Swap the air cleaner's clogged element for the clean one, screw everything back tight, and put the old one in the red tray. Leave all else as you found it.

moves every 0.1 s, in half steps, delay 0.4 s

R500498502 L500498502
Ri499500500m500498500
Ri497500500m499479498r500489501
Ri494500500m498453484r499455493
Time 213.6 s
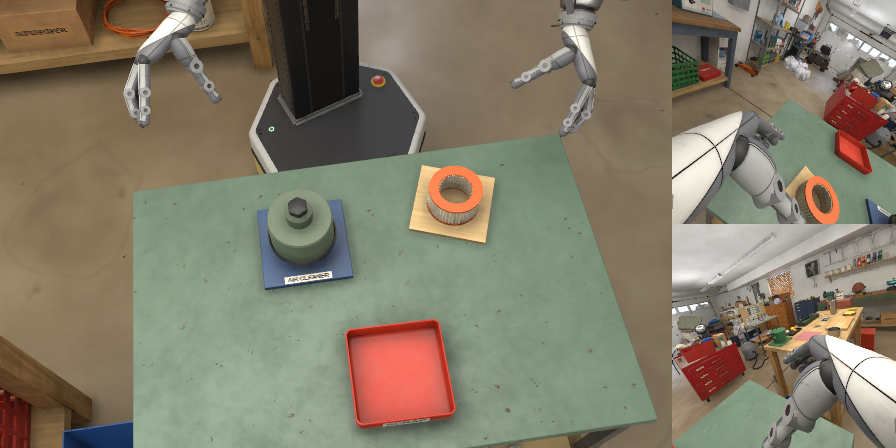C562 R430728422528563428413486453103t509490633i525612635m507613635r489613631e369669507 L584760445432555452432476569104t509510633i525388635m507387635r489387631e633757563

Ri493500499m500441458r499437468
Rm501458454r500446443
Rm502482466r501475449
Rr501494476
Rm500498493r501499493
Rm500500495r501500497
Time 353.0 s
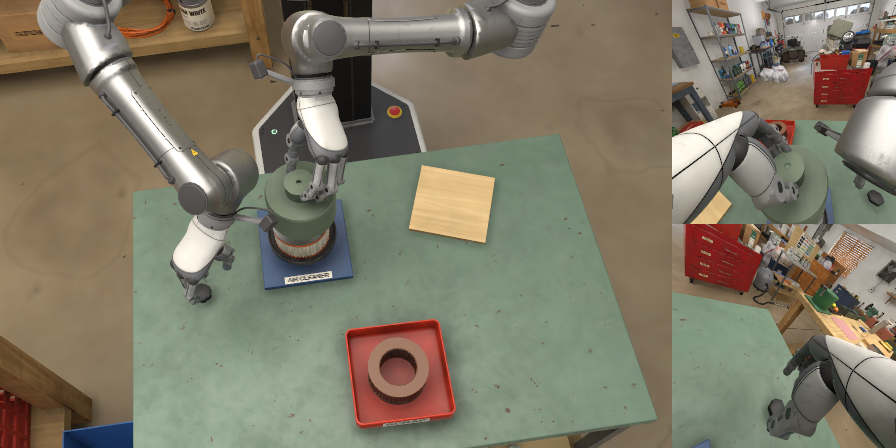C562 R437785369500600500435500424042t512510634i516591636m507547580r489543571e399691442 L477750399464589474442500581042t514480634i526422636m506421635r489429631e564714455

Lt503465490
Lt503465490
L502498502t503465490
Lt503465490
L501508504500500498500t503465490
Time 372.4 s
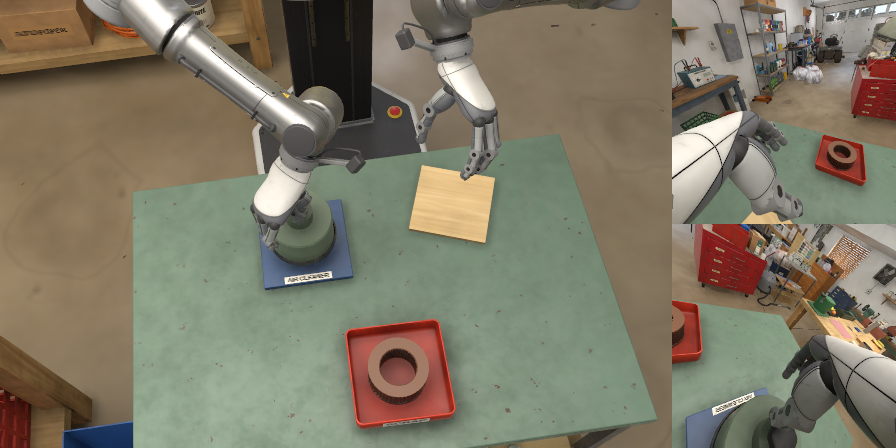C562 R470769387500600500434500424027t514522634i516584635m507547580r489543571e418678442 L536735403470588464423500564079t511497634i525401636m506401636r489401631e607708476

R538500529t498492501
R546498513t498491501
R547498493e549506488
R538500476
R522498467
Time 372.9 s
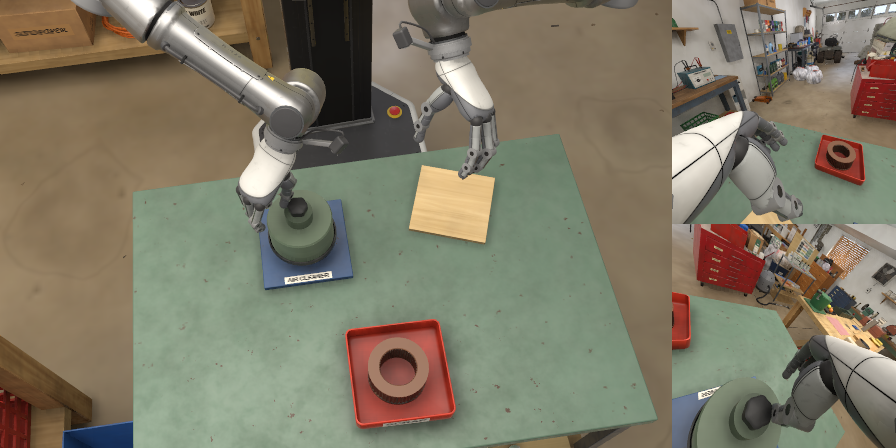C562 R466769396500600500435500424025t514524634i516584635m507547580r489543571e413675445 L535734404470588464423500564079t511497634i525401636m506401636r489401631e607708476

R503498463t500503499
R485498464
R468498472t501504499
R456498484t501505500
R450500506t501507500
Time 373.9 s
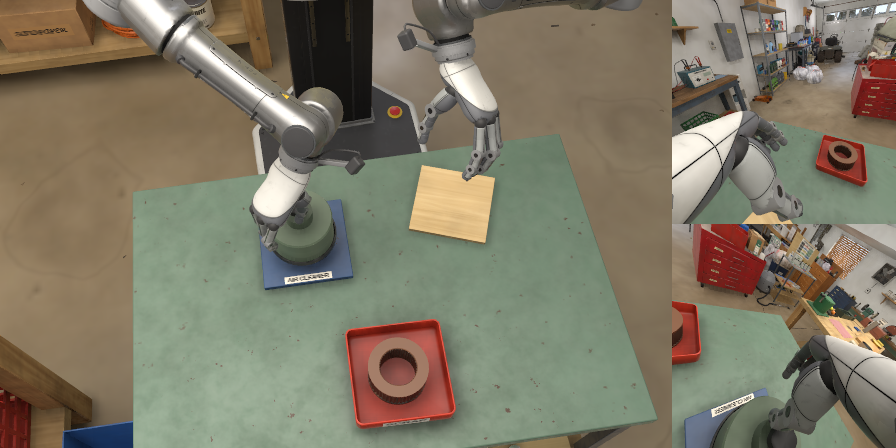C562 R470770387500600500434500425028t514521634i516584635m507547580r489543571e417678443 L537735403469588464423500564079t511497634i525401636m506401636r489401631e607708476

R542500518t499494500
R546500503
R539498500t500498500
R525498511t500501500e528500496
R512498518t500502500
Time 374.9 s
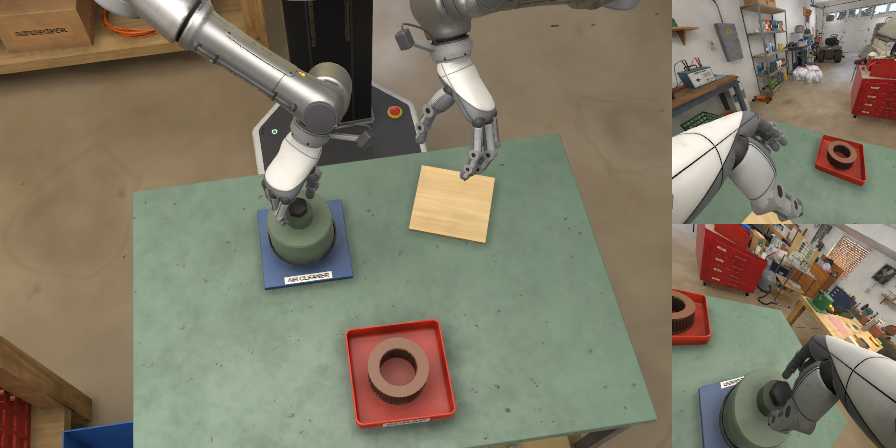C562 R475770399500600500435500424033t513516634i516584635m507547580r489543571e422675444 L536735403470588464423500564079t511497634i525401636m506401636r489401631e607709476

hold
R495498495
R493498487
R495498485
R499498486
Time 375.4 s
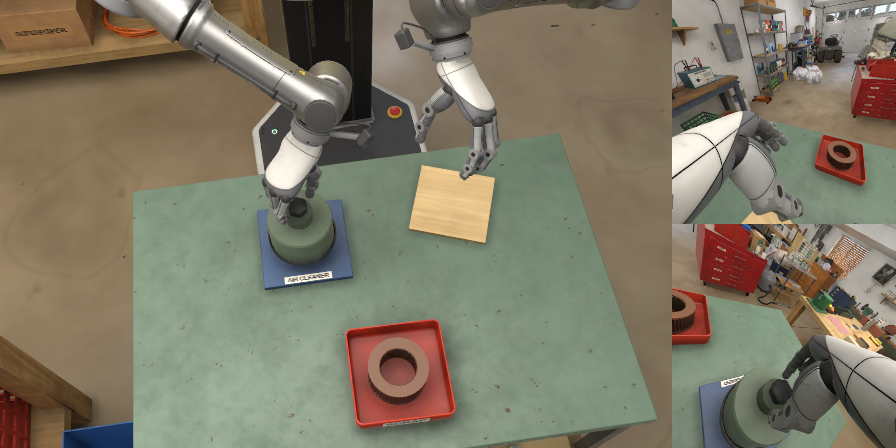C562 R475770399500600500435500424031t513517634i516584635m507547580r489543571e422675444 L536735403470588464423500564079t511497634i525401636m506401636r489401631e607708476

R505498483
R507498476
R500498467t500503499
R487498464
R472500471t501504499
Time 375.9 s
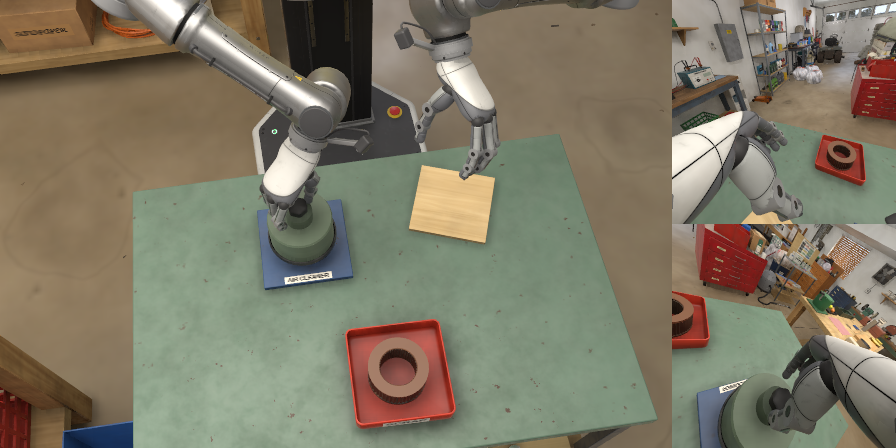C562 R475770396500600500435500424033t513516634i516584635m507547580r489543571e421676443 L536735403470588464423500564079t511497634i525401636m506401636r489401631e607708476

R458500482t501506500
R451500502t501506500
R449500522
R467496539
R485498546t499497501
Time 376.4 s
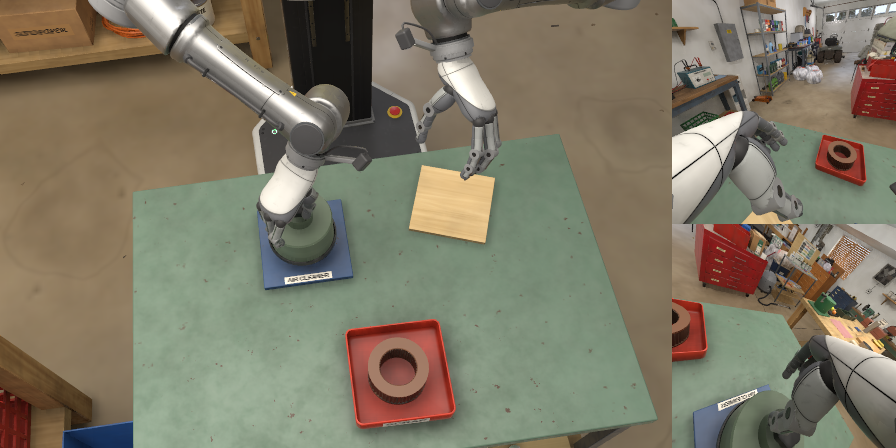C562 R473770387500600500434500424033t513516634i516584635m507547580r489543571e421678442 L536735403470588464423500564079t511497634i525401636m506401636r489401631e607708476

R507500544t499495501
R524500538t499494501e522492500
R538500527t499492500
R545498511t499492500
R543498491t499495500
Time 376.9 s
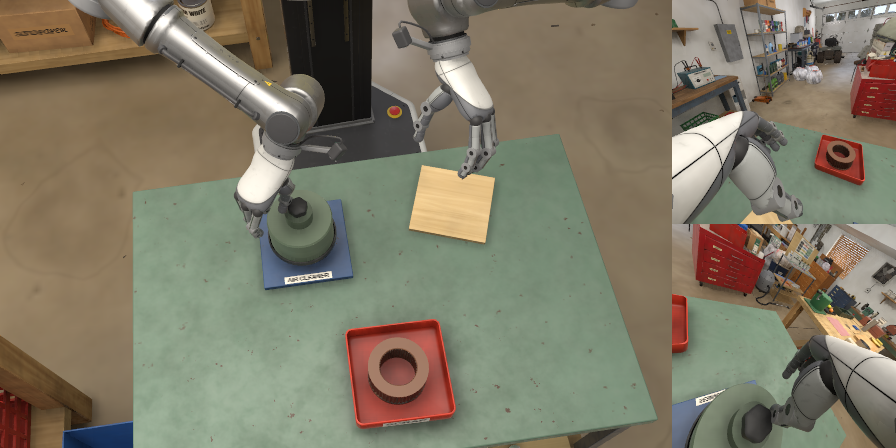C562 R464770394500600500434500424026t514523634i516584635m507547580r489543571e413676444 L535734404470588464424500564079t511497634i525401636m506401636r489401631e607708476

R536500478
R520500469
R505498462t500502500
R489496455t500503500
R477498456t501504500
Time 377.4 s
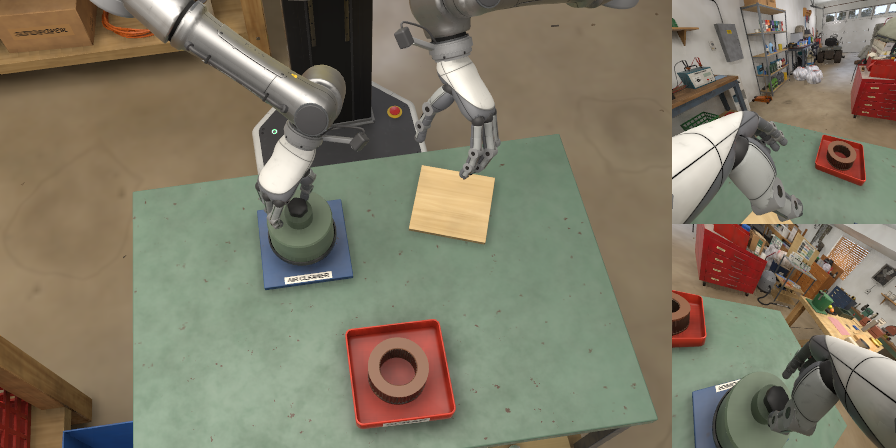C562 R474770397500600500435500424035t513514634i516584635m507547580r489543571e420675444 L536735404470588464423500564079t511497634i525401636m506401636r489401631e607709476

R456498472t501504500
R442498497
R446498525t500501500
R458498547
R483498558t500499500
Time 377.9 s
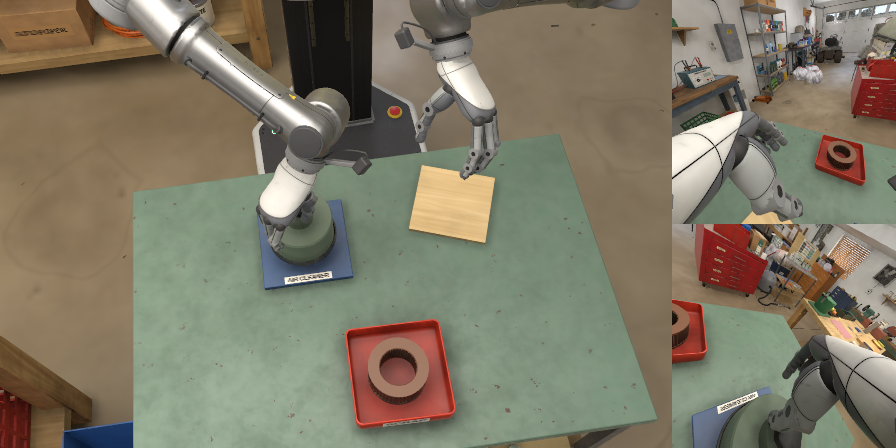C562 R473770386500600501435500424032t513517634i516584635m507547580r489543571e422679441 L536735404470588464423500564079t511497634i525401636m506401636r489401631e607708476

R506498562e504484507
R531498553
R548498537
R558498515
R556498497
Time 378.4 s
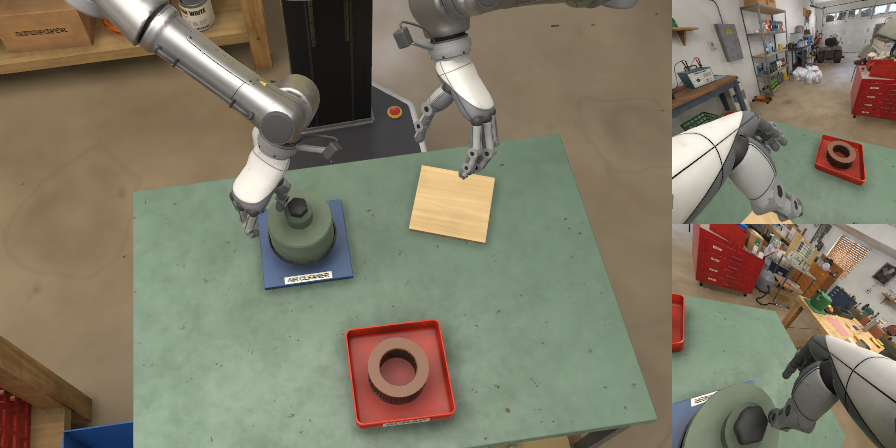C562 R463770394500600500435500424031t513518634i516584635m507547580r489543571e411676445 L535734404470588464423500564079t511497634i525401636m506401636r489401631e607709476

R534500495
hold
hold
hold
hold
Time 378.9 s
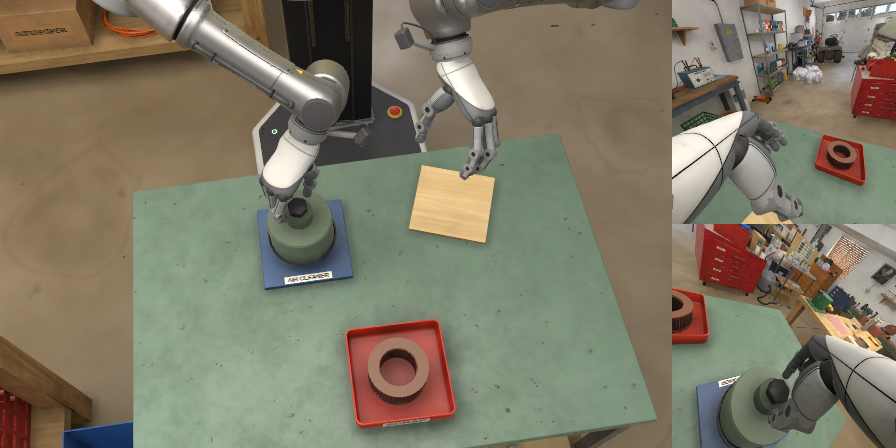C562 R475770400500600500435500424031t513518634i516584635m507547580r489543571e420675444 L536735403470588464423500564079t511497634i525401636m506401636r489401631e607709476

R498500502
hold
R498498502
hold
R495496495
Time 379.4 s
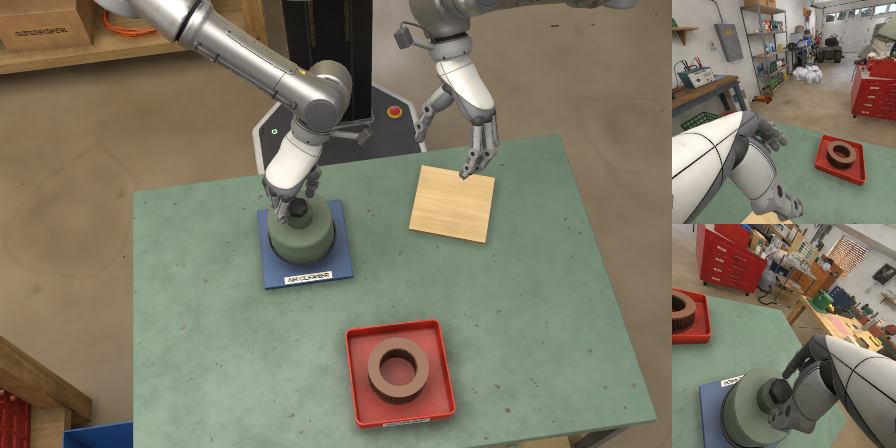C562 R475770400500600500435500424031t513518634i516584635m507547580r489543571e421675443 L536734404470588464423500564079t511497634i525401636m506401636r489401631e607708476

R493498487
R495498485
R499498486
R505498483
R508498478t500501500
R500498471
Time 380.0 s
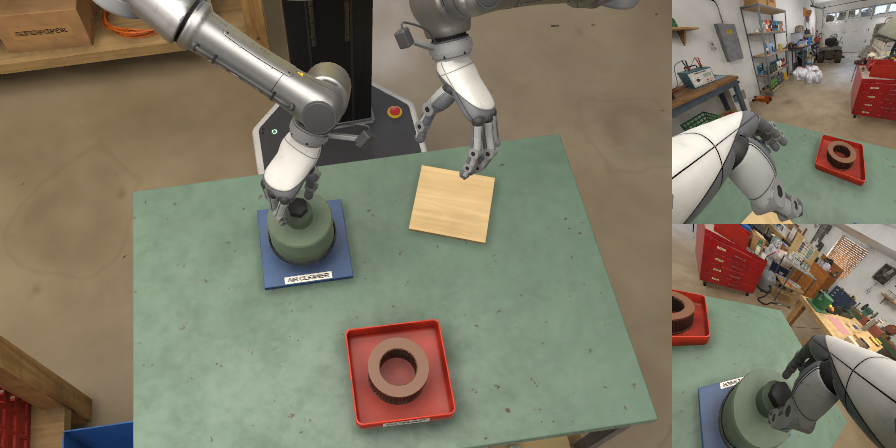C562 R475770398500600500435500424031t513518634i516584635m507547580r489543571e421676443 L536735404470588464423500564079t511497634i525401636m506401636r489401631e607708476

R491498465t501504499
R476498470
R463500479t501506499
R454500495t501506500
R447500513
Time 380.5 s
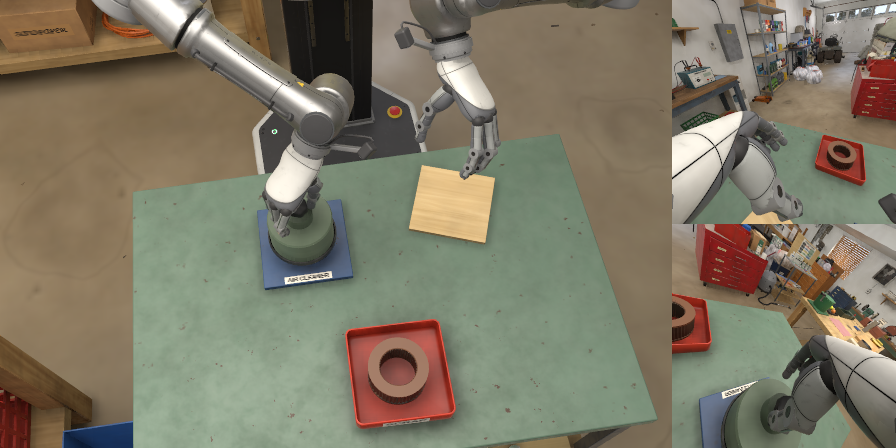C562 R476770392500600501435500424034t513515634i516584635m507547580r489543571e422678442 L536735404470588464423500564079t511497634i525401636m506401636r489401631e607708476

R449498531e464488513
R459498541t499497501
R485498548t499497500
R513498553t499497500
R536498546
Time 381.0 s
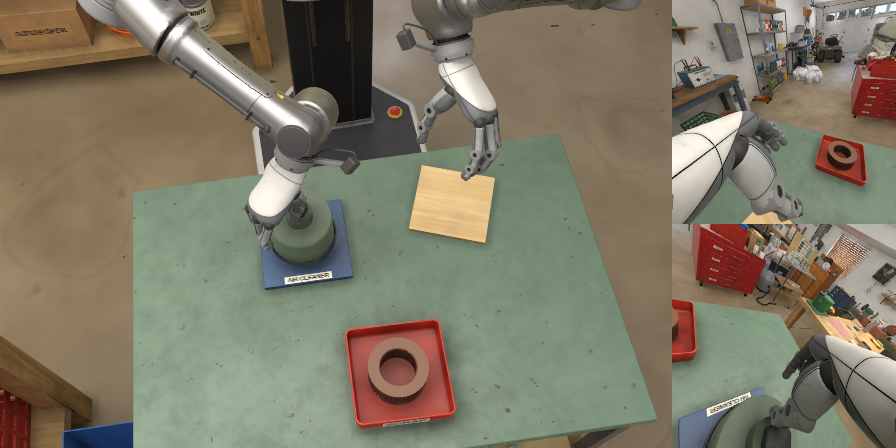C562 R468770388500600500434500425026t514523633i516584635m507547580r489543571e416678443 L536735403470588464423500564079t511497634i525401636m506401636r489401631e607708476

R547498533
R553498512
R552498496
R531500494
R508500500
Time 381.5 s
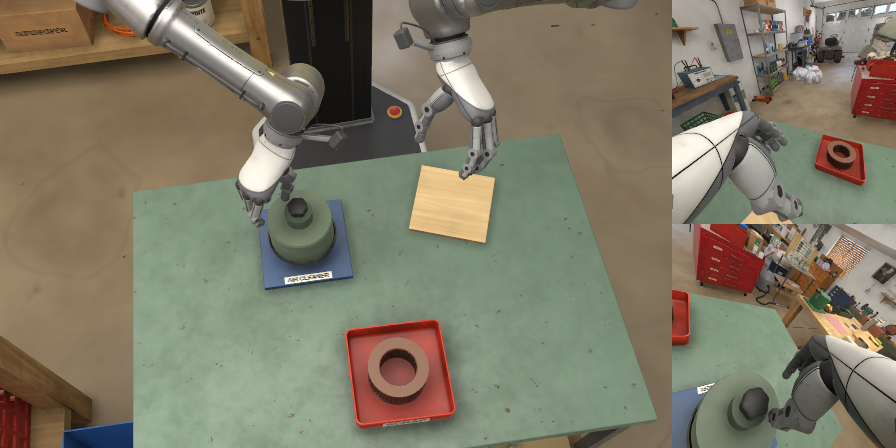C562 R466770399500600500435500424030t513519634i516584635m507547580r489543571e413674445 L536735403470588464423500564079t511497634i525401636m506401636r489401631e607709476

hold
hold
hold
hold
hold
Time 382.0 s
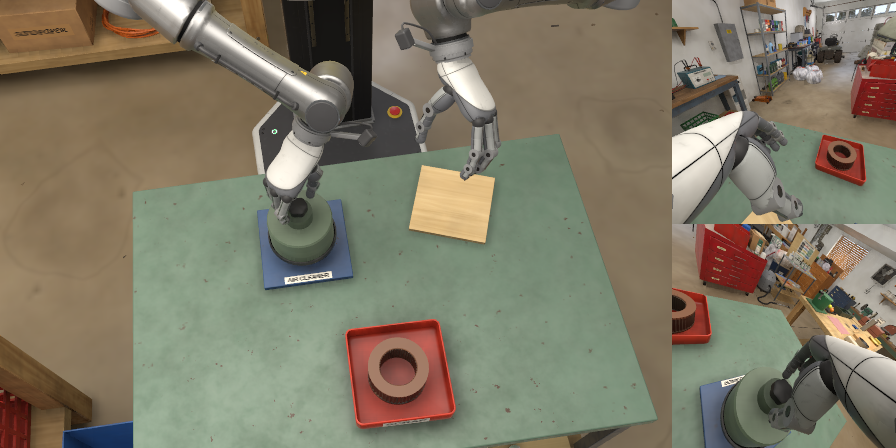C562 R476770400500600500435500424030t513518634i516584635m507547580r489543571e421675443 L536735403470588464423500564079t511497634i525401636m506401636r489401631e607708476

hold
R498500502500460500500t500503500i500497500
R498500502500420500500t501505500i501496500e436492517
R496498503500400498500i501496500
R496496503500404498500t500504500i500496500
R496496503500438498500t501503500i500496500
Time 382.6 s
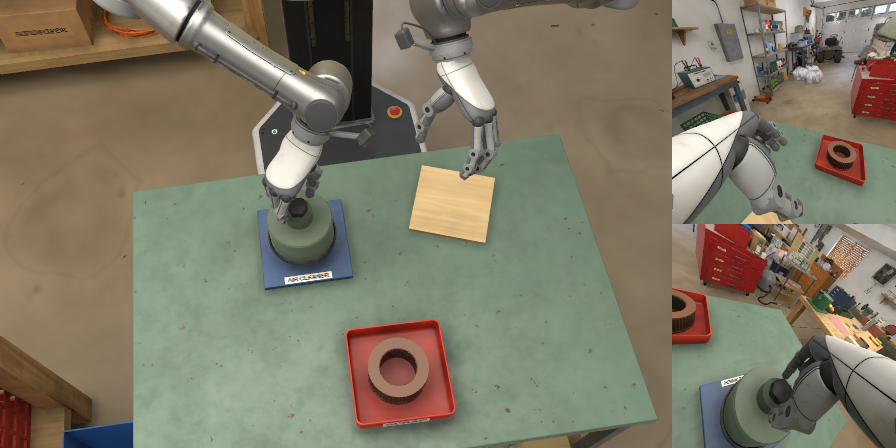C562 R476770400500600500437500423030t513518634i516584635m507547580r489543571e421675443 L536735403470588464423500564079t511497634i525401636m506401636r489401631e607708476

R498498500t501503500i500496500
Rt501503500i500496500
Rt501503500i500496500
Rt501503500i500496500
Rt500499500i500496500
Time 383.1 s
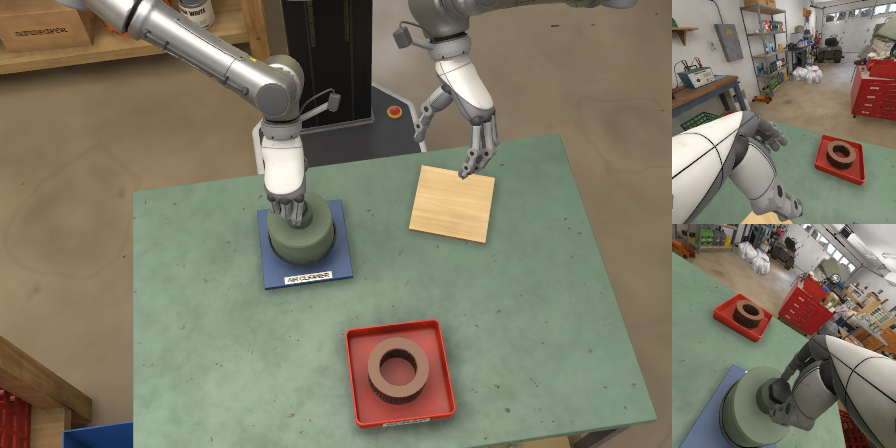C562 R475770400500600500501500400021t514524634i516577635m507547580r489543571e403675448 L535734404470588464423500564079t511497634i525401636m506401636r489401631e607709476

Rt501507499i501493499
Rt502524493i503477493m500500497r500501497
Rt504539484i506463483r500500497
Rt505542481i507460480m500500496r500500497
R500498502500506500500t505542481i507459480m500500497r500500497
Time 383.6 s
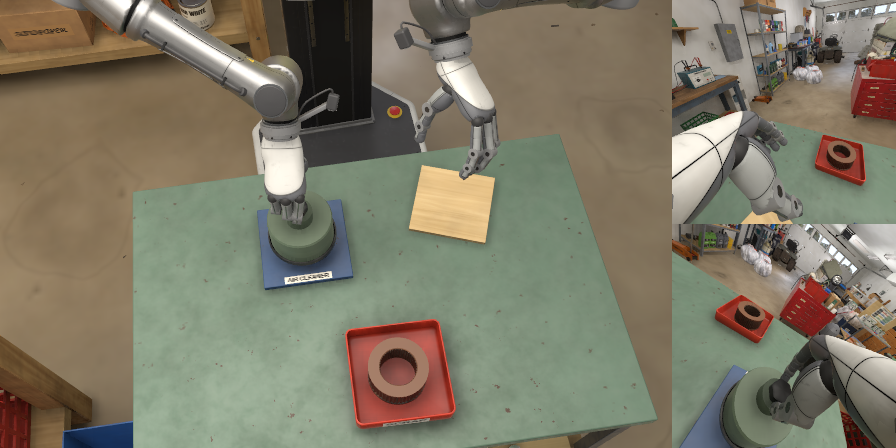C562 R475770399500600500501500400018t515526634i517574636m507547580r489543571e402676448 L536735404470588464423500564079t511497634i525401636m506401636r489401631e607709476

R500498502500538500500t505542481m500500497r500500497
R500498502500576500500t505541481m500500497r500500497e577492478
R500498502500594502500t505541482m500500497r500501497
R500498502498598502500t505541481m500500497r500501497
R500498502498598502500t505541481m500500497r500501497
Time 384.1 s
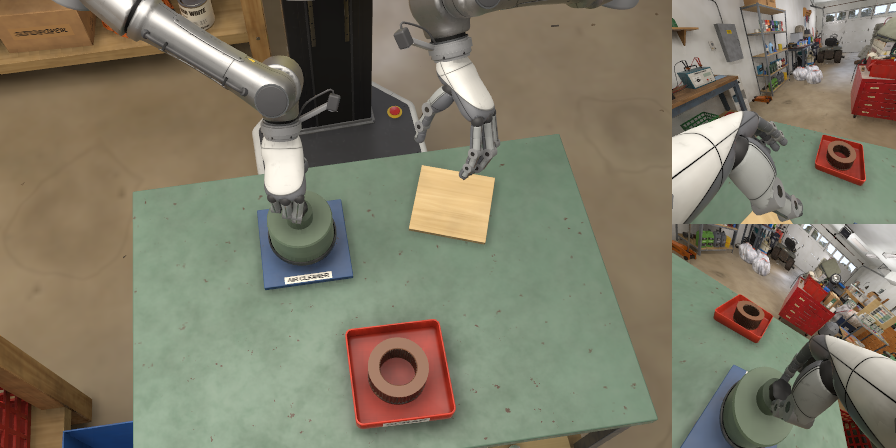C562 R475770399500600501497501400014t515529634i517572635m507547576r489544567e402676448 L535734404470588464423500564079t511497634i525401636m506401636r489401631e607709476

R500498502500598502500t505542481m500500497r500501497
R500498502500598502500t505541481m500500497e571534478
R500498500500598502500t505542481m500501498r500501499
R500498500500600502500t505541481m500501498r500501499
R500498502500592500500t505541481
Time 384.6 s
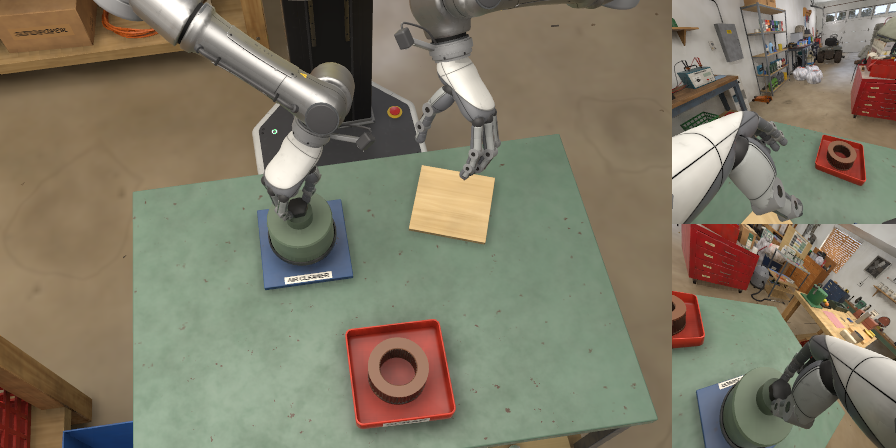C562 R475770399501600500424500435014t515529634i517572635m507547571r489545562e422676443 L536735403470588464423500564079t511497634i525401636m506401636r489401631e607708476

R499498504500560500500t505541482
R499498504t505541482
Rt505541482
Rt505541481
Rt505541481
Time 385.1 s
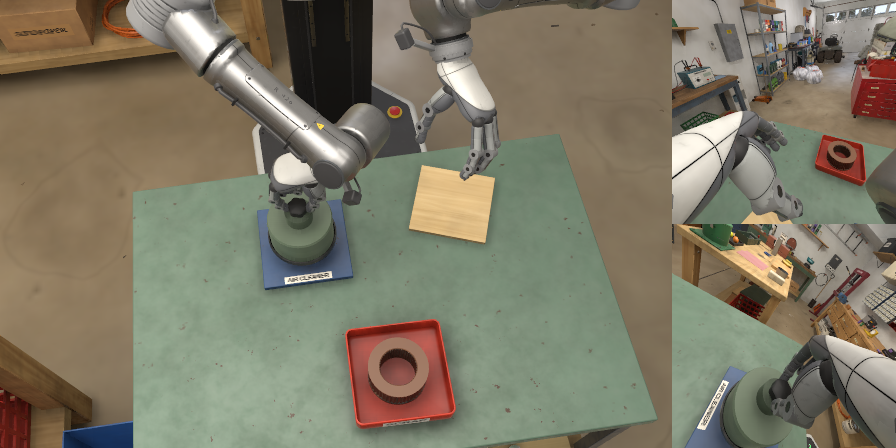C562 R475770399500600500401500513014t515530634i518572635m507548568r489546560e435685438 L536735403470588464423500564079t511497634i525401636m506401636r489401631e607708476

Rt505541482
R498498502500498500500t503532488i503468487
R498498502500480500500t501511497i501488497
R498498502500462500500t500499500i499500500
R500498500500470500500i496501500e499488506
Rt500499500i499501500
hold
